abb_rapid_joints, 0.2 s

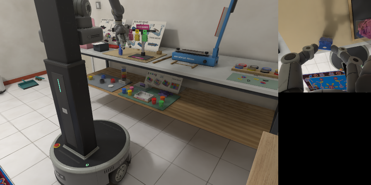R joints -20 34 -10 118 17 26 98, 552 119 884, 11 8 -99, -40 -91 -12, 33, tips 0 -30 177, 30 127 155, 0 27 179, -30 126 155. Torso joints 801. Base. Camera -726 -960 1211, 74 51 -43, 56 -83 -2
MoveAbsJ [-20.1,34.4,-9.8,117.7,16.9,26.1,98.4], vmax, fine, tool0;
g_MoveTo 32.9;
Set_thumb [0.0,-29.6,176.5];
Set_index [30.3,126.6,155.1];
Set_middle [0.0,26.6,179.2];
Set_ring [-30.3,126.3,155.3];
Set_torso [801.1];
Set_base [0.0,0.0,0.0];

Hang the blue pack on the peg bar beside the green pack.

g_MoveTo 17.1;
Set_thumb [0.0,-22.3,174.5];
Set_middle [0.0,19.2,177.3];
Set_base [0.1,0.0,0.0];
